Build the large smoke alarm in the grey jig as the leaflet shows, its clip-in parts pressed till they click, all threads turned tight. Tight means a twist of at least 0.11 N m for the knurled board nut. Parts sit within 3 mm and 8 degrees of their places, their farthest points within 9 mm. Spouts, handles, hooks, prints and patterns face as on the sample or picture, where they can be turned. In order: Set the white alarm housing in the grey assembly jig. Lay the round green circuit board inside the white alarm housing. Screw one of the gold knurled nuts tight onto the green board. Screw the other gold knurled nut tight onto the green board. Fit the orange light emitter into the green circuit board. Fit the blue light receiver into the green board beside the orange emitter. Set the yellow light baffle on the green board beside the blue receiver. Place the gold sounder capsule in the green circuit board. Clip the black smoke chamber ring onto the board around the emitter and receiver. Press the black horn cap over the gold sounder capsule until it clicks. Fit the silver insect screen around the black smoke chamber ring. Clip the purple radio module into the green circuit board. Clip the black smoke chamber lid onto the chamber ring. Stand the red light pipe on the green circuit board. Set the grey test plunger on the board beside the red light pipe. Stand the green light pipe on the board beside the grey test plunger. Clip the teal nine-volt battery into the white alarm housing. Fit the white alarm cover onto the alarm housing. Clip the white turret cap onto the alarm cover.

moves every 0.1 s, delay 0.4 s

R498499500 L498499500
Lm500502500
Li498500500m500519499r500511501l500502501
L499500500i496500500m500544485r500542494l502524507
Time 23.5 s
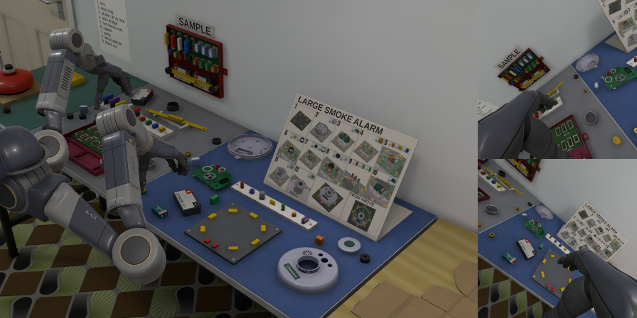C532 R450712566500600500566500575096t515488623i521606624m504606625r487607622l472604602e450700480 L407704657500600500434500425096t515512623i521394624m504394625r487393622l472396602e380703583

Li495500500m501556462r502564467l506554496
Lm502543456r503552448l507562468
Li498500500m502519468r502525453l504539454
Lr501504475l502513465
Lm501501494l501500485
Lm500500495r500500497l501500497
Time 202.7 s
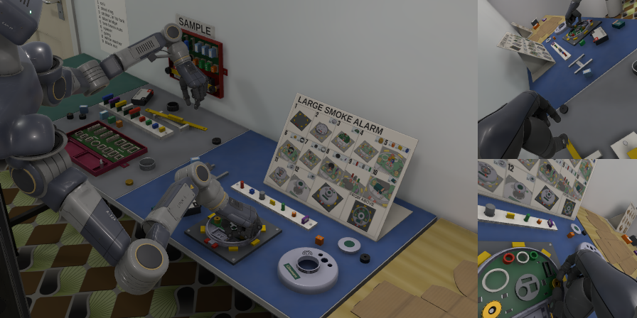C532 R501763572504600500600496499003t515534606i518560608m506544565r490541558l479540552e448721496 L458739718500600500430500571012t515472624i515435625m507456574r490460566l479461559e381707699

hold
hold
Rt505513493i502486492
Rt501500500i500499500
Rt500498500i500501500
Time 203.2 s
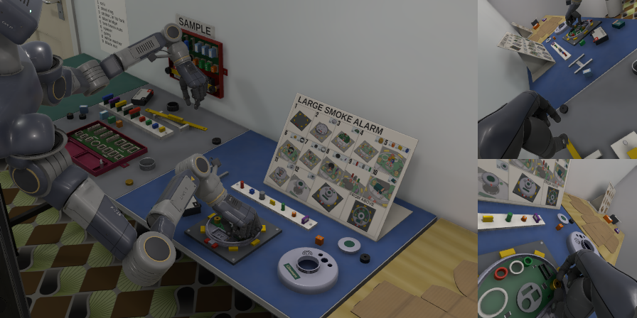C532 R500763572504600499597495475004t513534606i518560608m506545563r490542556l478542551e451722503 L458739718500600500430500571012t515472624i515435625m507456574r490460566l479461559e381707699

Rt500497500i500503500
Rt500495502i500504500
Rt500496501
Rt500498500
Rt500500499i500503501
R500500498500488500500t500501499
R501500499500466500500
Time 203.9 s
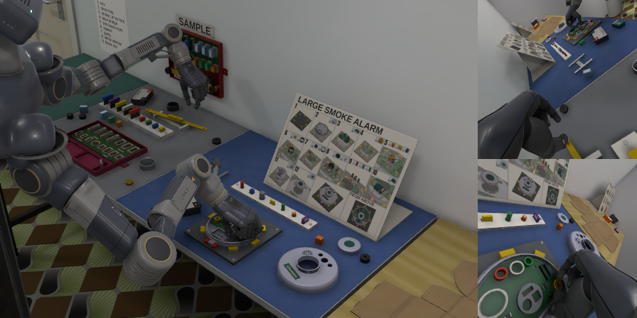C532 R501764572504600499597495475008t512531606i518562608m506545562r490542556l478542551e451722503 L459739718500600500430500571012t515472624i515435625m507456574r490460566l479461559e381707699

R501499498500452500500i500502500e486483456
R500499498500448501500
R500498499501457500500t502500500i500500499m500499503r500500502l500499501
R501498500502478500500i500499499m500499505r500498503l500500502e498485486
R499499501501494500500
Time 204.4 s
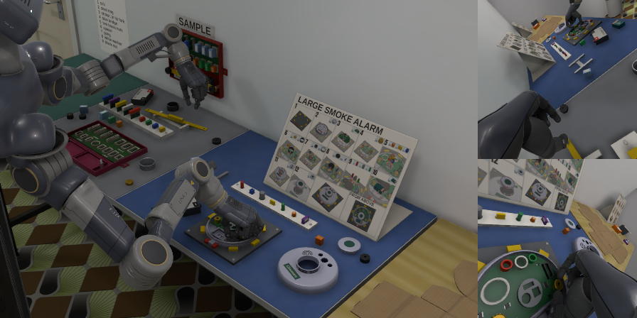C532 R501764572505600499600495498011t513529606i518565609m506545562r490542556l478542551e448721497 L458739719500600500430500571012t515472624i515435625m507456574r490460566l479461559e381707699

Ri500498500r500500502l500500501
Rt503504501i500494500m500499508r500500507l501497507
hold
Ri501494499
Rt502498499i501494499
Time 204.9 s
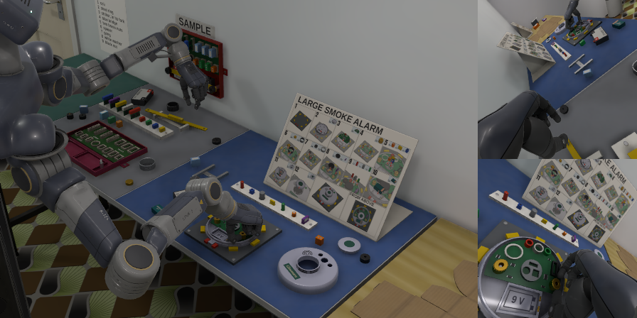C532 R502763572504600502584496553011t514530606i518567608m506544567r490540559l478542553e445712484 L459739718500600500430500571012t515472624i515435625m507456574r490460566l479461559e381707699

Rt501497499i501494499
Ri501495500
Rt501503499i501496498
Rt502514494i503488492m500500497r500500498l501501498
Rt503522488i504481486r500500497
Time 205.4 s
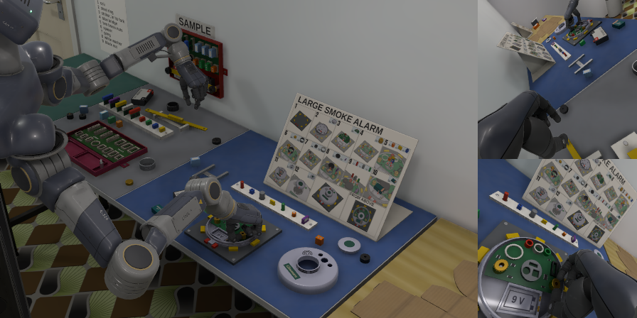C532 R501763572504600502584495553005t516532607i518561608m506543574r490540566l478539559e445712484 L458739718500600500430500571012t515472624i515435625m507456574r490460566l479461559e381707699

Rt502524486i504478483m500500497l501501497
R496500503500503500500t502524485i504476482m500500497r500500497l501500497
R497501502500510500500t503525485i505476482m500500497r500500497
R498501501501516500500m500500497l500500498
R498501501501518500500m500500497r500500497l500500498
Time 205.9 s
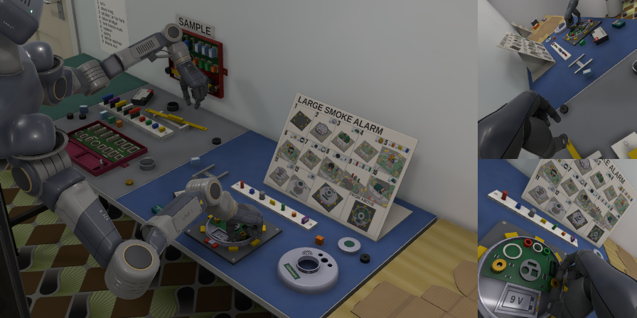C532 R502763571504600502585495553005t519532606i520559608m506543572r490540564l479539558e445712484 L459739718500600500430500571012t515472624i515435625m507456574r490460566l479461559e381707699

R498502501500519500500e505510515
R499502501500519500500t507524484m500500497r500501497l500501498
R499502500500519500500
R499502500500519500500m500500497r500501498l500501498
R499502500500520500500
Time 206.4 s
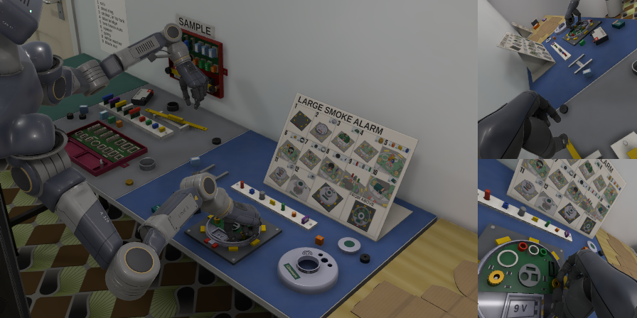C532 R501763572505600502593495536003t514533606i518559609m507543568r490540560l479540554e445716487 L458739718500600500430500571012t515472624i515435625m507456574r490460566l479461559e381707699

R499502500500520500500e508505520
R499502500500520500500m500501499r500501499l500501499
R499502500500519500500
R499502500500516500500
Rt511524484m500501500r499501499
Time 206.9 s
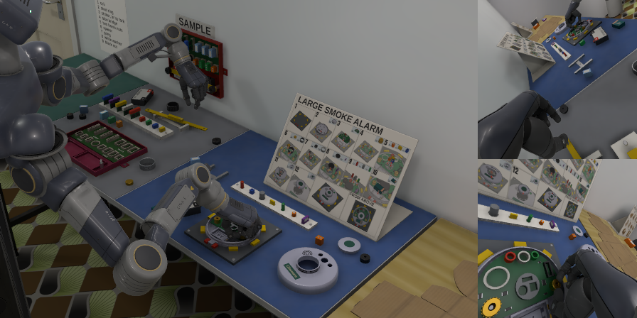C532 R501763572504600501600495503003t513534606i518559609m507543564r490541557l478541552e447721495 L458739718500600500430500571012t515472624i515435625m507456574r490460566l479461559e381707699

hold
R499502500500502499500
hold
Rt512524483i506477483
Rt507515492i503486492
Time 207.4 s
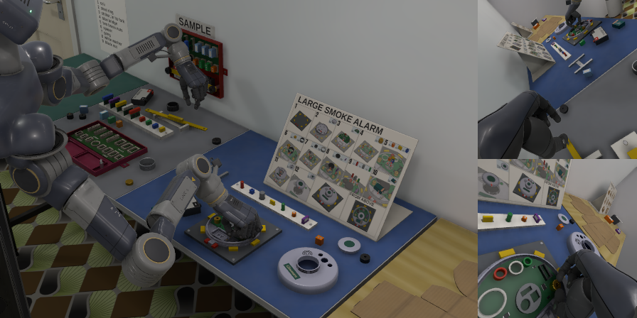C532 R501763572504600499597496476003t511534606i518559608m507544563r490542556l478542551e450722503 L458739718500600500430500571012t515472624i515435625m507456574r490460566l479461559e381707699

Rt500502499i500498499
Rt499499500i500501500
Rt500497500i500503500
R499502500t501495501i500504500
Rt502494501i499505500m500499502r500499502l500499501
Rt504496500i499505500m500499506r500499504l500498504
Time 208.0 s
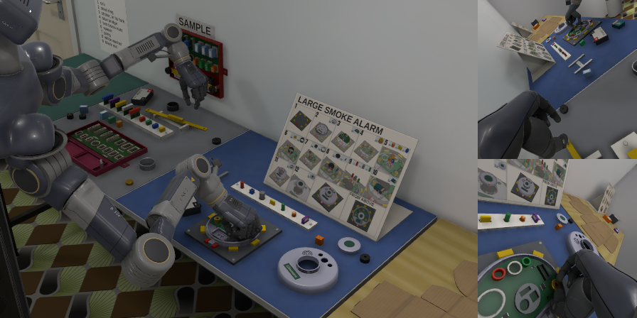C532 R501763571505600499597495475003t512534607i518559608m507545563r489543556l478542551e450722503 L458739718500600500430500571012t515472624i515435625m507456574r490460566l479461559e381707699

Rt504500500i499504500m500498507l501497504
R500500499500490500500t504502499m500499507r500499506l501499505
R501500499500468500500i500502500m500500505e492490470
R501499498500452500500m500501504r500499505l500500503
R500499498500448500500t501500500l501499502e488475457
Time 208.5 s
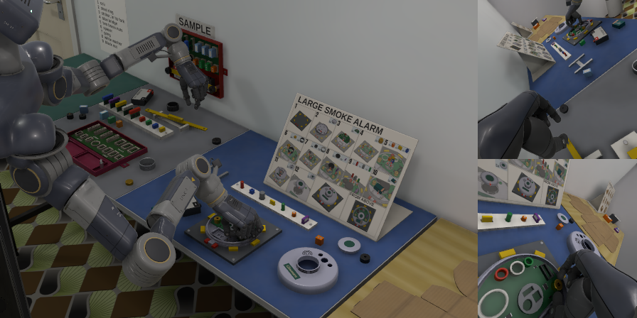C532 R501764572505600499597495475012t513528607i518564608m507544565r490542558l478541552e450723503 L458739719500600500430500571012t515472624i515435625m507456574r490460566l479461559e381707699

R500498499500456500500i500499500l500500502
R501498499501476500500i500498500r500500501l501500502
hold
Ri500497500
Rt501504500i501494500
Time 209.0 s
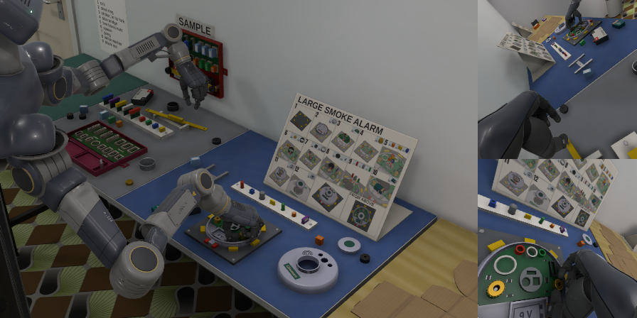C532 R501764572504600501594496534011t516529606i517567608m507544574r490540565l478539558e446716488 L459739718500600500430500571012t515472624i515435625m507456574r490460566l479461559e381707699

hold
R497500500500500500500i501494499
Rt500500499i500497498
R498501501t501507496i502492496m500500498r500500498l500500498
Rt502516491i503485491m500500497r500500497
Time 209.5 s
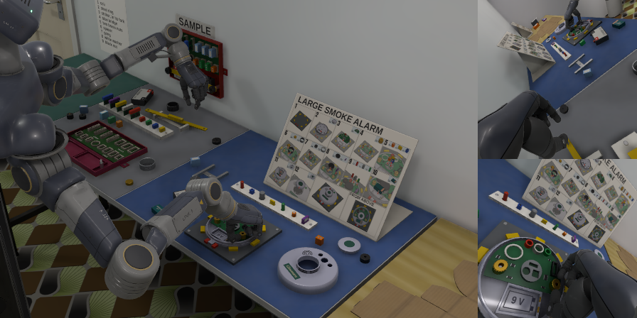C532 R502763572504600502585495553010t517530607i517565609m507544574r490540566l479539560e445712484 L459739718500600500430500571012t515472624i515435625m507456574r490460566l479461559e381707699

Rt503523486i505479486m500500497l501500497
Rm500500497r500500497l501501497
R498500501500503500500t503524485i505478485m500500497r500500497
R498500501500510500500m500500497l500500498
R499501501500516500500i505477484m500500497r500500497l500500498
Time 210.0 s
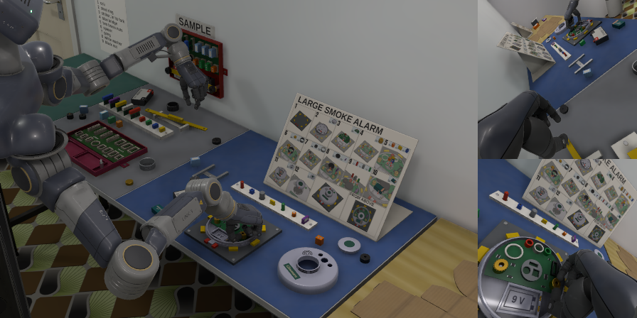C532 R502763572504600502584495553005t518532606i519560607m507544572r490540564l479539558e445712484 L459739718500600500430500571012t515472624i515435625m507456574r490460566l479461559e381707699

R499501501500519500500m500500497l500500498
R499501500500519500500e505510514
R499502500500519499500m500500497r500501498l500501498
R500502500500519499500
R500502500500520500500
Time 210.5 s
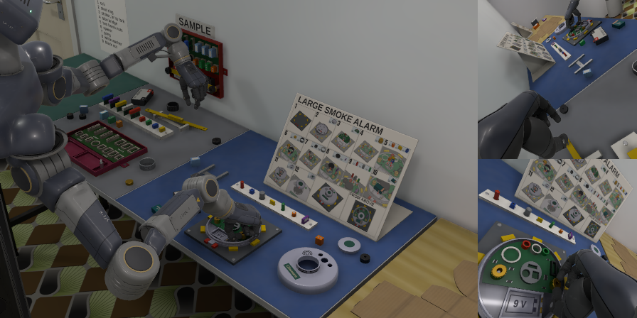C532 R501763572504600502590496543004t515534606i518560608m507544568r490540560l479540555e445715486 L458739718500600500430500571012t515472624i515435625m507456574r490460566l479461559e381707699

R499502500500520500500t509524484m500501498r500501498l500501499
R499502500500519500500e507504518
R499502499500519500500
R499502499500520500500t511524484r500502499
R499502499500518499500
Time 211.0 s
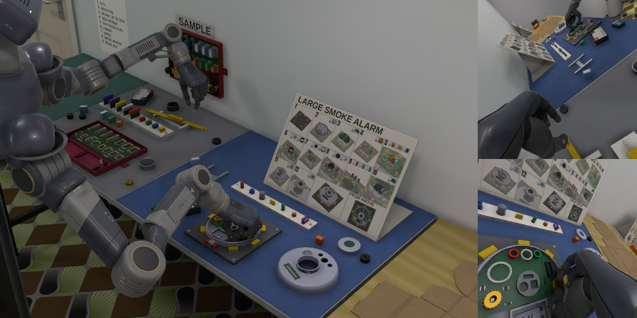C532 R501763572504600501599495510003t512534606i519560608m507544564r490541558l478541552e447720494 L458739718500600500430500571012t515472624i515435625m507456574r490460566l479461559e381707699

hold
R500502500500504500500
hold
hold
R500502501500508500500t512524483
